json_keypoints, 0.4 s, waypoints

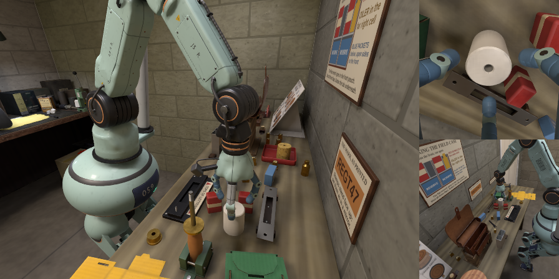R 397 -93 89, 0 0 -100, -11 99 0, 69, tips 0 -42 146, 37 21 147, -36 21 146. Base. Camera 482 -467 430, -33 86 -40, 94 35 -3
{"arm": {"points": [397.4, -92.8, 208.6, 402.1, -137.0, 88.6, 392.4, -48.8, 88.5], "thumb": [0.0, -42.3, 146.2], "index": [36.9, 21.4, 146.7], "middle": [-36.4, 21.2, 146.3]}, "base": [0.0, 0.0, 0.000]}

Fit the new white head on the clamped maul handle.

{"arm": {"points": [397.5, -92.9, 181.0, 402.2, -137.2, 61.0, 392.5, -48.8, 60.9], "index": [37.5, 22.0, 146.8], "middle": [-36.5, 21.3, 146.3]}, "base": [-0.2, -0.2, 0.000]}
